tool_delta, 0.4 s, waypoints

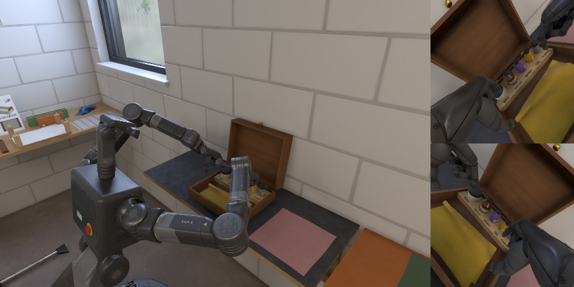R 106 742 990, -4 100 4, 45 -1 89, 44, tips 15 6 125, 15 87 125, 6 44 74, -9 41 66, -21 39 60. L -28 737 1149, 1 100 -1, -89 1 -45, 44, tips 15 -6 124, 15 -87 125, 6 -43 74, -10 -41 66, -21 -39 59. Base. Camera 861, -1 46 89, 100 3 0

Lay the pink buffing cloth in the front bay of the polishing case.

R494510491500494518499t500500500i500500500m500499499l499500499 L498495497499498494500t501500499i500500500r500500499l500500499 B500500500
